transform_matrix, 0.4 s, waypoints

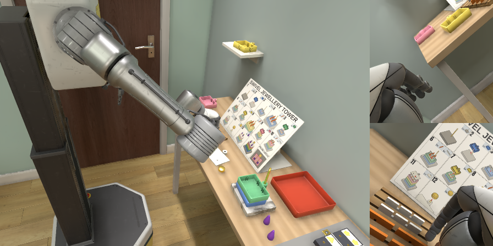R 547 -98 871, 11 0 -99, 99 8 11, 3, tips 16 37 134, 17 64 135, 6 47 81, -11 44 71. L 246 310 833, 13 5 -99, -99 5 -13, 104, tips 9 10 133, 25 -112 135, 7 -113 135, -11 -113 131. Base. Camera 101 -895 1550, 31 75 -58, 94 -33 6
right matrix: -0.080 0.990 0.115 0.547 0.997 0.080 0.004 -0.098 -0.006 0.115 -0.993 0.871; gripper: 0.003; thumb: 0.016 0.037 0.134; index: 0.017 0.064 0.135; middle: 0.006 0.047 0.081; ring: -0.011 0.044 0.071
left matrix: -0.043 -0.991 0.130 0.246 -0.997 0.050 0.050 0.310 -0.056 -0.128 -0.990 0.833; gripper: 0.104; thumb: 0.009 0.010 0.133; index: 0.025 -0.112 0.135; middle: 0.007 -0.113 0.135; ring: -0.011 -0.113 0.131
base: 0.000 0.000 0.000

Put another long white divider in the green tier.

right matrix: -0.100 0.985 0.138 0.615 0.995 0.100 0.009 -0.075 -0.005 0.138 -0.990 0.870; index: 0.017 0.065 0.136; middle: 0.006 0.047 0.080
left matrix: -0.043 -0.991 0.130 0.246 -0.998 0.050 0.049 0.310 -0.055 -0.128 -0.990 0.833
